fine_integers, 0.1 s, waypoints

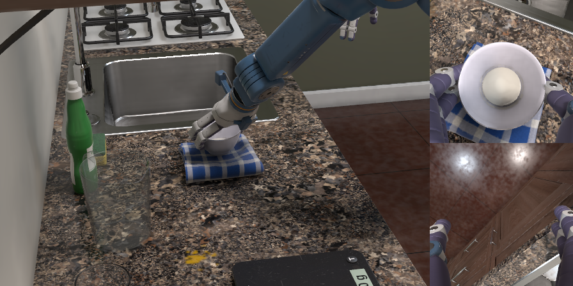R 661 -225 135, 0 0 -100, 0 100 0, 126, tips 0 -75 146, 12 74 147, -12 74 147. L 683 366 65, 60 -24 -77, -39 -92 -1, 80, tips 0 51 145, 12 -48 146, -12 -44 147. Camera -115 1414 733, 54 -70 -46, -80 -60 -3
66073,-22464,13526,-20,-31397,31,12610,0,-7488,14559,1152,7362,14675,-1151,7362,14675,68311,36557,6534,27805,-5606,10157,8029,0,5141,14516,1152,-4811,14649,-1151,-4386,14676

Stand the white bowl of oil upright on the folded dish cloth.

66119,-22463,13549,-19,-31418,31,12610,0,-7487,14560,1151,7360,14675,-1152,7360,14675,68245,36581,6144,27788,-5608,10193,6614,0,4332,14517,1152,-3762,14625,-1152,-3506,14633
